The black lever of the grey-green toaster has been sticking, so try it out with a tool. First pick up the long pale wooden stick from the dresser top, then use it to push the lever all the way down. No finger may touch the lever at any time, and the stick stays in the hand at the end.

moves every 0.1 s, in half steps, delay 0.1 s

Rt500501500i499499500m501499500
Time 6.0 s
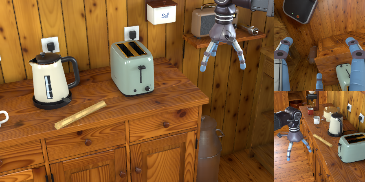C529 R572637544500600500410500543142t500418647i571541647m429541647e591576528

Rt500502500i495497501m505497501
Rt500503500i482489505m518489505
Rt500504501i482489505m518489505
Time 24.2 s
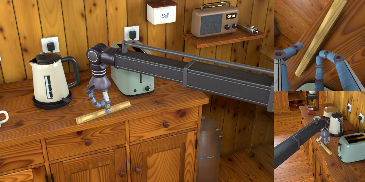C529 R457706587498600503447497585033t500444647i507504647m492504647e480644573

R500508500
R500508500
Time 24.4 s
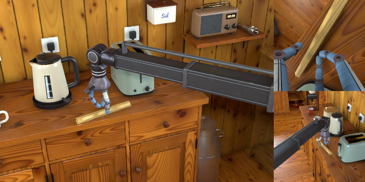C529 R457706587498600503447497585033t500444647i507504647m492504647e480645573

R500510500
R500512500
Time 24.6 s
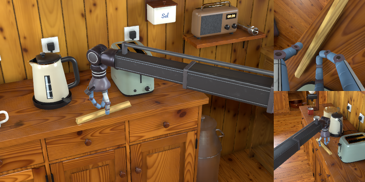C529 R457707587498600503447497585033t500444647i507504647m492504647e480645573

R503512500
R503514500
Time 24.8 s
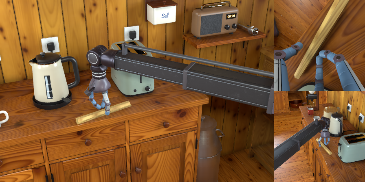C529 R457708587498600503447497585033t500444647i507504647m492504647e480646573

R503512500
R500512500
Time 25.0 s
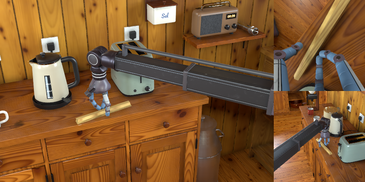C529 R457709587498600503447497585033t500444647i507504647m492504647e480647573

R500512500
R500512500
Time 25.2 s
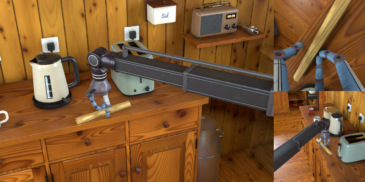C529 R457710587498600503447497585033t500444647i507504647m492504647e480648573

R500510500
R500500500e500500500
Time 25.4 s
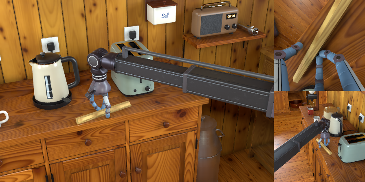C529 R457711587498600503447497585033t500444647i507504647m492504647e480649573

Rm501499499
Rt500498500
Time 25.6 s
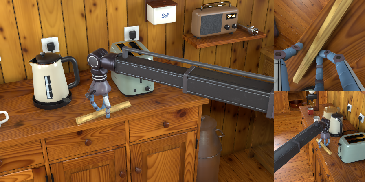C529 R457711587499600502447497585032t500445647i508504647m493504647e479650573

Rt500497500m502499499
Rm501500500
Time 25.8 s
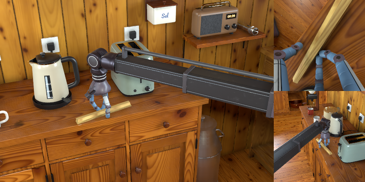C529 R457711587499600502447498585032t500444647i508504647m493504647e479650573

hold
Rt500499500
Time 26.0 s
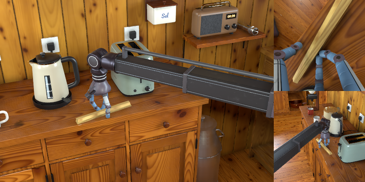C529 R457711587498600503447497585033t500442647i508504647m493504647e480650573

Rt500500501
Rt500501500
R500502500t500502500
R500502500
Rt500502500
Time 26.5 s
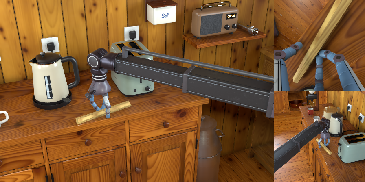C529 R457711587498600503447497585033t500443647i508504647m493504647e480650573

Rt500502500
hold
Ri499500500
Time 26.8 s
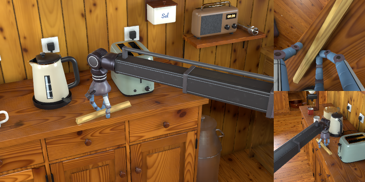C529 R457711587499600502447497585033t500444646i508504647m493504647e479650573

Rt500504500i497499500m503499500
Rt500506500i496498500m504498500
Rt500506500
Rt500505500
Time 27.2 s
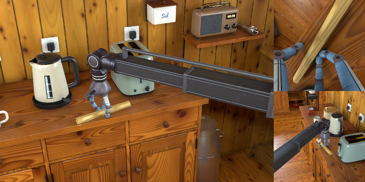C529 R457711587498600503447497585030t500446646i507503647m494503647e480650573

Rt500505500
Rt500505500
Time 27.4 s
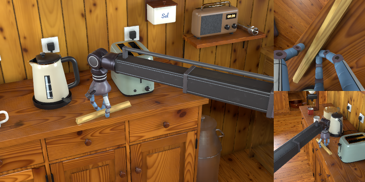C529 R457711587498600503447496585027t500450646i507502648m494502647e480650573

Rt500505500
Rt500505500
Rt500505500
Rt500505500
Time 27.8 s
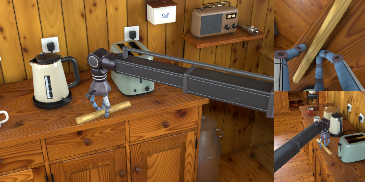C529 R457711587498600503447496585024t500454646i507502648m494503648e480650573

Rt500505500
Rt500505500
Rt500505500
Rt500505500
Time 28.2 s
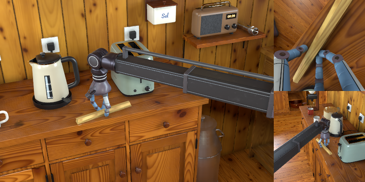C529 R457711587498600503447497585022t500457647i507502648m494503648e480650573

Rt500505500
Rt500505500
Rt500505500
Rt500505500
Rt500505498i491496495m508496495
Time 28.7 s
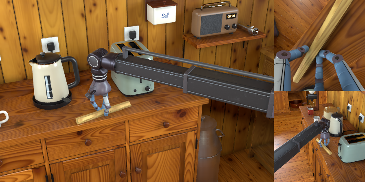C529 R457711587498600503447497585019t500461647i507503648m494503648e480650573

Rt500517495i479488485m521488485
Rt500527490i468483472m532482472
Rt500529489i466482468m534482468
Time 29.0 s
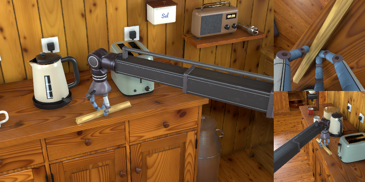C529 R457711587499600503447497585016t500463646i506502647m495502647e480650573

Rt500529489
hold
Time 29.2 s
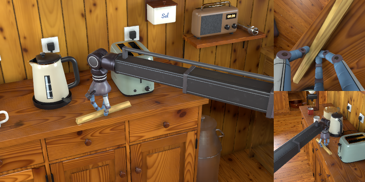C529 R457711587499600502447497585015t500464646i505501646m496501646e480650573

hold
R499494501
R499482501e500482500
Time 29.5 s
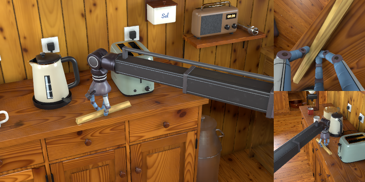C529 R457711587499600503447497585015t500464646i505501646m496501646e480650573

R499462501e500464500
R501444501m533482468e500450500
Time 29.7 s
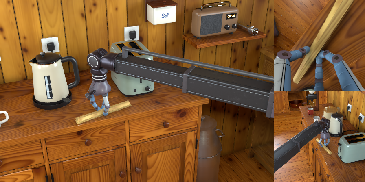C529 R457711587498600503447497585014t500464646i505501646m496501646e480649573

R501434501e500442500
R500438500e500440500
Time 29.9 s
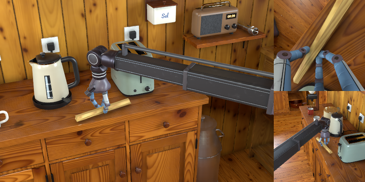C529 R457707587498600503447497585014t500464646i505502646m496502646e480645573

R500450500e500452500
hold
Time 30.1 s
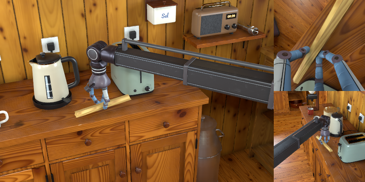C529 R457702587498600503447496585014t500464646i505502646m496501646e480640573

hold
hold
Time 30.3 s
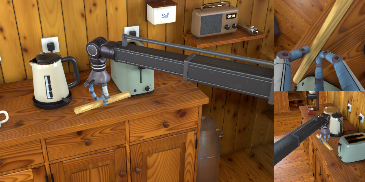C529 R457698587498600503447496585014t500464646i505502646m496501646e480637573

hold
R506498503503504506500
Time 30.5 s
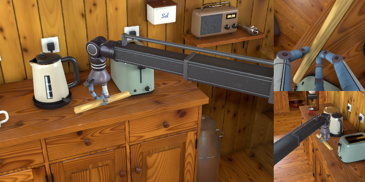C529 R457698587498600503447497585014t500464646i505502646m496501646e480637573

R511498503507508513500
R520494505512512522500
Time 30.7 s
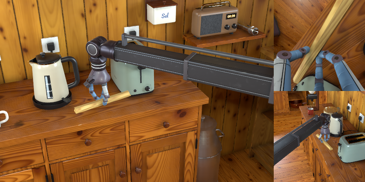C529 R457698587498600503447496585014t500464646i505502646m496501646e480637573

R527490507515516531500
R530484509516518538500
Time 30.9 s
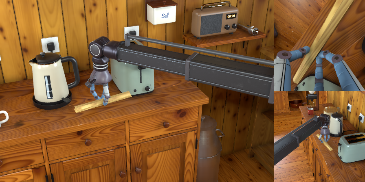C529 R458698588493600506450491586014t500464646i505502646m496501646e484637571

R531478508518520539500
R533474506516522541500
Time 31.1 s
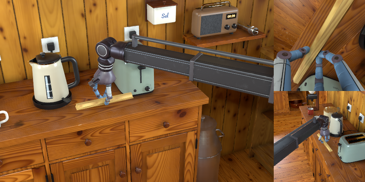C529 R460697589484598511456483588014t500464646i505502646m496501646e492637569

R534468505516522541500
R535464506515520542500
